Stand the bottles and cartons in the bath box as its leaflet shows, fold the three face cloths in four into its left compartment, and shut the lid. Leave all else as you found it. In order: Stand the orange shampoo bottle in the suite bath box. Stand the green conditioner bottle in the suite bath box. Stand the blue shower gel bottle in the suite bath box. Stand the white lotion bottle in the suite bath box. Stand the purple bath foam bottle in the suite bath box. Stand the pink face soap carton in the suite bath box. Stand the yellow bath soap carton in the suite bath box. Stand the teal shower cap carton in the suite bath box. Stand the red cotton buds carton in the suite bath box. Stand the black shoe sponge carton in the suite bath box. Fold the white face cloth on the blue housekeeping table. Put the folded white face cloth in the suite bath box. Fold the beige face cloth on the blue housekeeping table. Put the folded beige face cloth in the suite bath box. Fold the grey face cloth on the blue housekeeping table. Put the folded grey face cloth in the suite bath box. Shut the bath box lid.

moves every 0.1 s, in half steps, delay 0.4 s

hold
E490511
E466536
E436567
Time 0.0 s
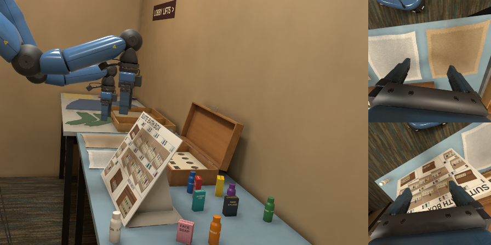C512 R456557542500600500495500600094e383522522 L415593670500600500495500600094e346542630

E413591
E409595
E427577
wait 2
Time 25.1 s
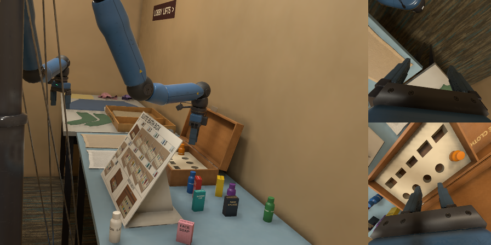C512 R521599622495600501519500598041e464538567 L346593709500600500414500551094e342542630

R536494407499494491500
R538494407498494493500
R538492409498496493500
R541494411497496490500
R549498413498496489500
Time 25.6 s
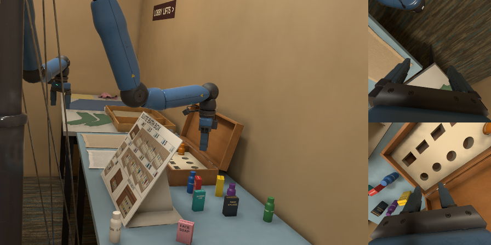C512 R532597594503600500513500599043e461543555 L346593709500600500414500551094e342542630

R556502418498496489500
R559504421498496489500
R561504422498496487500
R562504420500496487500
R562504420500496487500
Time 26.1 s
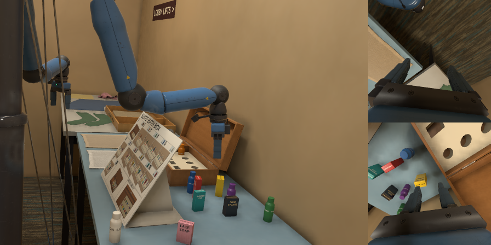C512 R543596571511599499509500600043e461544547 L346593709500600500414500551094e342542630

R561504422498496487500
R561504422498496487500
R562502420498498487500
R561504422498498487500
R560508425499496489500
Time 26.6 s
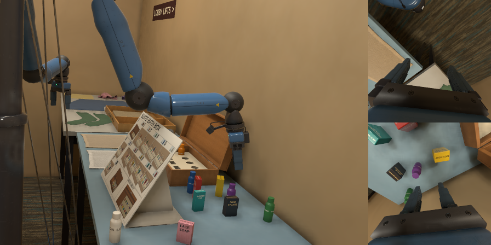C512 R561597547523597500505499600043e467542541 L346593709500600500414500551094e342542630

R552514435499496491500
R543526449498498493500
R531532464
R520528479
R510518491
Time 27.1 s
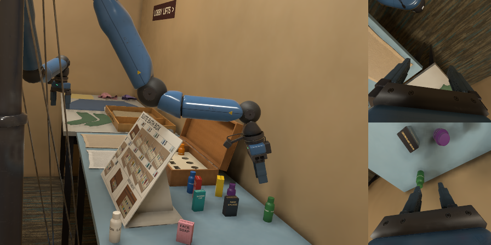C512 R577599527533594500502500600043e478537534 L346593709500600500414500551094e342542630

R503506497
hold
hold
hold
hold
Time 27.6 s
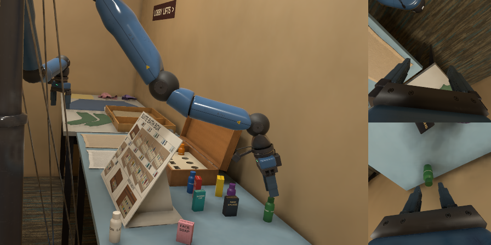C512 R585606518536593499501500600043e487530530 L346593709500600500414500551094e342542630

R500508500
R498516499
R498524499
R498532499503502499500
R498528499
R498518499
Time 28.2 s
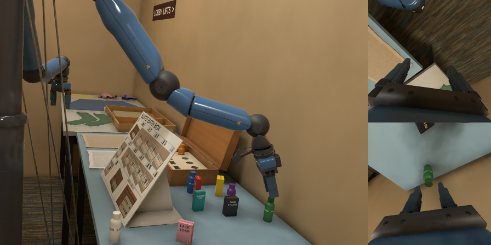C512 R585607518536593499501501600043e488530530 L346593709500600500414500551094e342542630

hold
R500502500
hold
hold
R500498500500500500497
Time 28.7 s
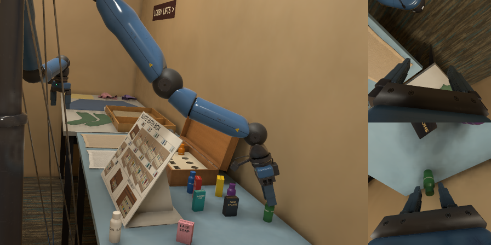C512 R584614518536593500502499600043e490528529 L346593709500600500414500551094e342542630

R500498500500500500496
hold
R498500499
hold
R500500500500500500497
hold
R500500500500500500497
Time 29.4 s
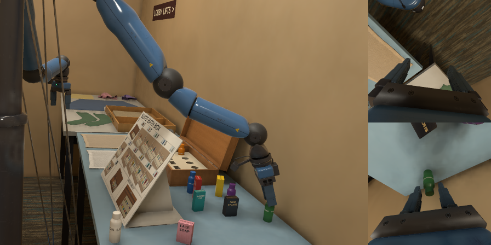C512 R584614518536593500502499600043e490528529 L346593709500600500414500551094e342542630

hold
R500500500500500500497
hold
R500498500500500500497
hold
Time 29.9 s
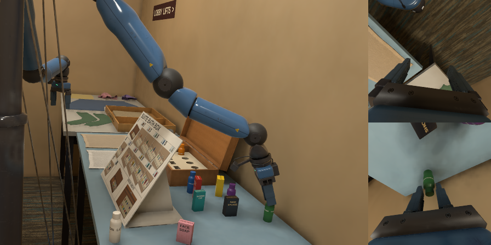C512 R584614518536593500501500600033e490528529 L346593709500600500414500551094e342542630

R498500499500500500497
hold
R501500498500500500497
hold
R500498500500500500497
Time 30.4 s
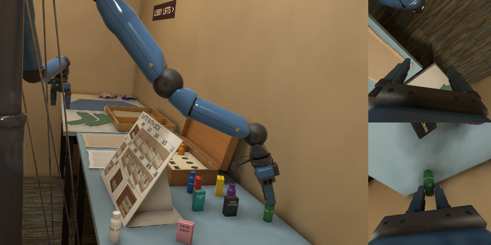C512 R584614518536593500501500600024e490528529 L346593709500600500414500551094e342542630

hold
hold
hold
hold
R500484500
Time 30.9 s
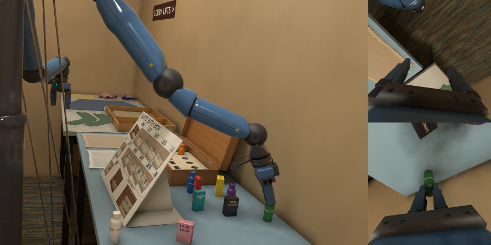C512 R584614518536593500501500600020e490528529 L346593709500600500414500551094e342542630

R500466500
R500446500
R500432500
R497426501
R496426505
R486440521
R476456540500502500500
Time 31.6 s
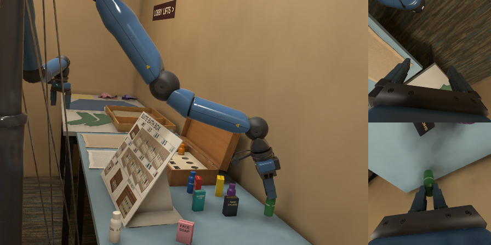C512 R584607518536593500502500600020e487530530 L346593709500600500414500551094e342542630

R460474560
R451484574500504500500
R447490581500504500500
R446492583500504500500
R445494585
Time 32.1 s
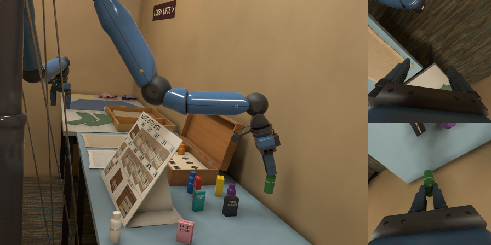C512 R581589523536593500502500600020e480535532 L346593709500600500414500551094e342542630

R446494583500504500500
R447496581500506500500
R447500581502508501500
R449504582502510501500
R446506583500512500500
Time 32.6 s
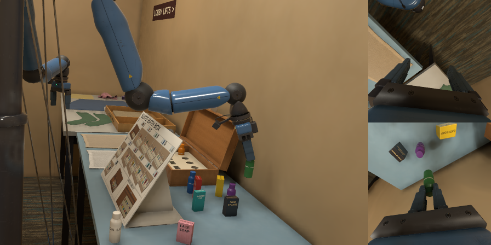C512 R566586545536593498505500600020e466543540 L346593709500600500414500551094e342542630

R446506583500512500500
R446508583501512503500
R449508582502514501500
R450508582500516500500
R452508583500516500500
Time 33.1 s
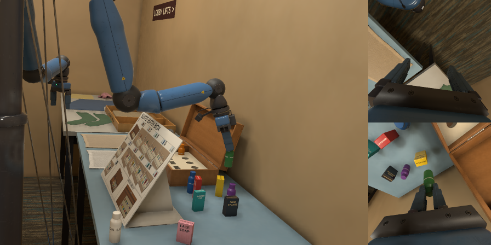C512 R552586568536593495514500599020e456546546 L346593709500600500414500551094e342542629

R455508586502518501500
R455508588502520501500
R454508590502520501500
R455508586499520502500
R457508582500520500500
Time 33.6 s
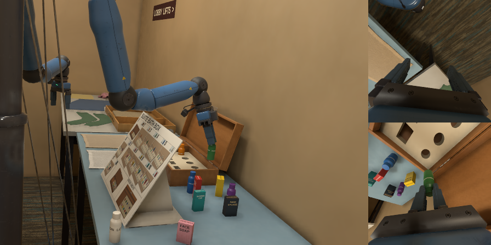C512 R539588589535593490527500596020e452546552 L346593709500600500414500551094e342542629

R457508581502520501500
R461510577502518501500
R465514570502514501500
R469520559502512501500
R478528539500508500500
